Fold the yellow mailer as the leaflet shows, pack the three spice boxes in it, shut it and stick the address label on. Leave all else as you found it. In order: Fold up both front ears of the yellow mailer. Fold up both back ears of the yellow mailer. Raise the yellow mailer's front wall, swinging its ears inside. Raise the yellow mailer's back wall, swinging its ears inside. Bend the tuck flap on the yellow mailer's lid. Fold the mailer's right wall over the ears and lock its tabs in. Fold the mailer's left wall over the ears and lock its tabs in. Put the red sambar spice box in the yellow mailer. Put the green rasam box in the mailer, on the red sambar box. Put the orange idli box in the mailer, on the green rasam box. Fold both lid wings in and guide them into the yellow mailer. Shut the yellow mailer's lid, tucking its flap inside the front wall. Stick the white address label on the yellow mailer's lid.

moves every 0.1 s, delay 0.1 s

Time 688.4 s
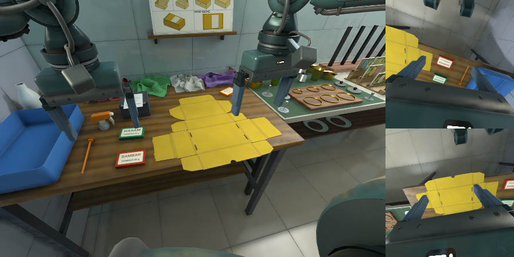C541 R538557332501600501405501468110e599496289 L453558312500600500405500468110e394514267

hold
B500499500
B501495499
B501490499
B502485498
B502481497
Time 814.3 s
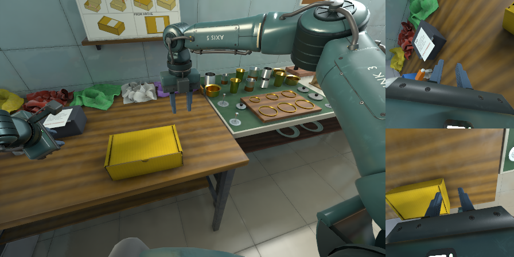C541 R490580364500600500596500528040e552517323 L393588339474571565554567449030e372525242

L475501518501515512500e496512497
L476502517501515512500
L481501515501512510500
L486500511501509507500
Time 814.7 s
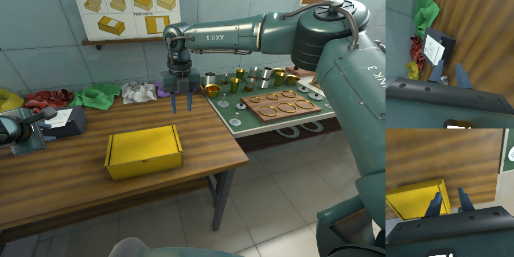C541 R490580364500600500596500528040e552517323 L382589347476566571529575440030e371528241

L492500506500505504500e498506498
Le498508499
hold
hold
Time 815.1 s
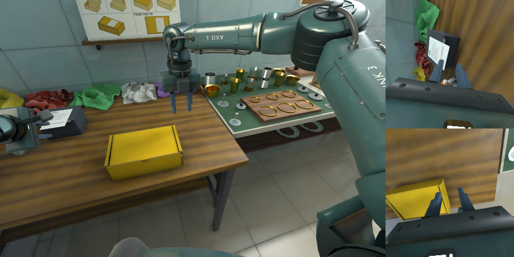C541 R490580364500600500596500528040e552517323 L378589350478565573519576438030e371530241

L500500500
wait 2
L499503504
L497505508
L496507513
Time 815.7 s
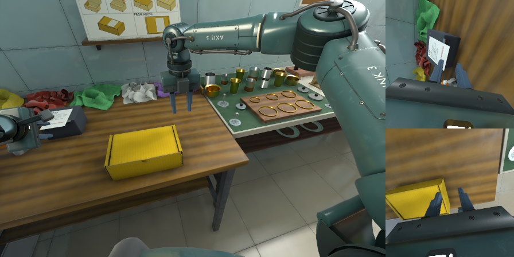C541 R490580364500600500596500528040e552517323 L378590351478565573519576438030e371531242

L496507517
L495505519
L494502519
L495500516
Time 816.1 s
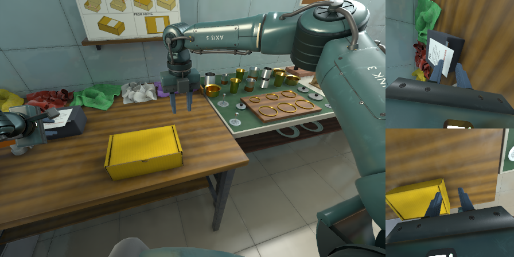C541 R490580364500600500596500528040e552517323 L376593358478565573519576438030e374532248

L497499512
L498498506
L499496502500499500470
L499493500
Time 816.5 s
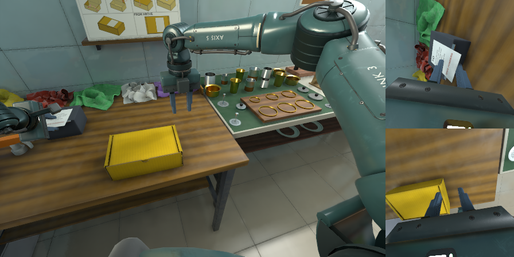C541 R490580364500600500596500528040e552517323 L374592362478565573519576438030e376532252

L500490500
L499493501
hold
hold
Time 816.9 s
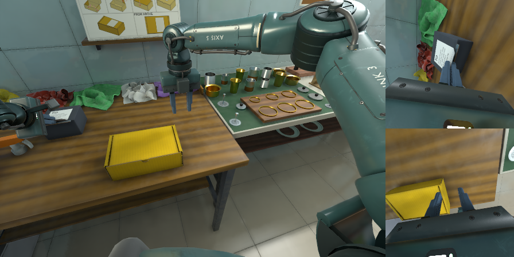C541 R490580364500600500596500528040e552517323 L374589362478565573519576438000e376531251

hold
hold
hold
L500488500
L500476499500500500500e500487495
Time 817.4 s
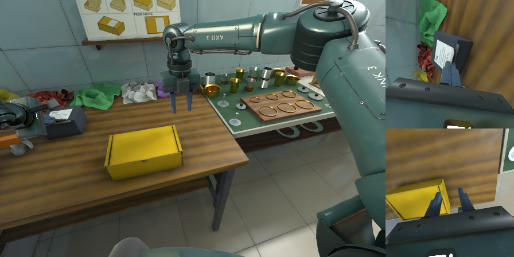C541 R490580364500600500596500528040e552517323 L374589362478565573519576438000e376531251

L503466488e496481485
L508462477
L518465473501500500500
L528471475
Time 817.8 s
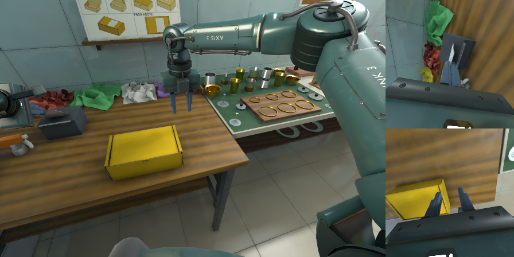C541 R490580364500600500596500528040e552517323 L377574356478564573519577439000e374525245

L539481482
L547489490501501500500e506489505
L552495495
L552497496501501501500
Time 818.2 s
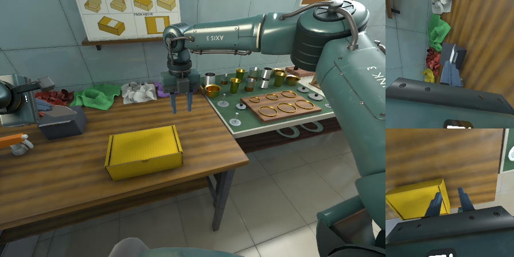C541 R490580364500600500596500528040e552517323 L394567349478563575518578440000e374520241

L552498495
L551501494501501500500e514493521
L551503494502501500500e517492523
L551504494e520492526
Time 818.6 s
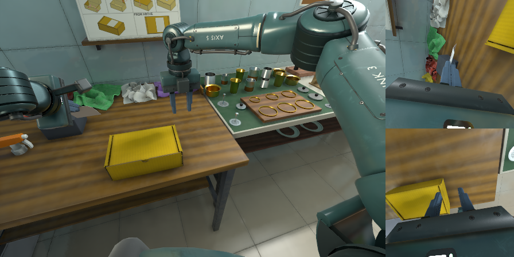C541 R490580364500600500596500528040e552517323 L416567347478562576517579441000e379517249

L551504494501501500500e523494528
L551504494501501500500e525495528
L550505492501501501500e528496528
L550504490502501501500e530496527
